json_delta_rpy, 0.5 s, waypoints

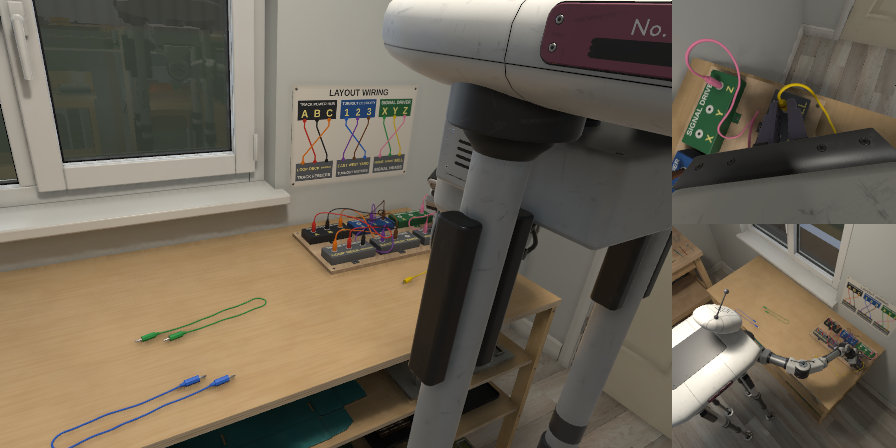R 796 -521 74, 33 -56 -76, -87 -50 0, 11. Base. Camera -133 454 616, 78 -47 -41, -49 -87 7

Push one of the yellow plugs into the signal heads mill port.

{"arm": {"position": {"x": 0.4, "y": 0.1, "z": -9.1}, "grip": 0.00}, "base": {"forward": -0.1, "left": -0.2, "turn_left": 0.0}}
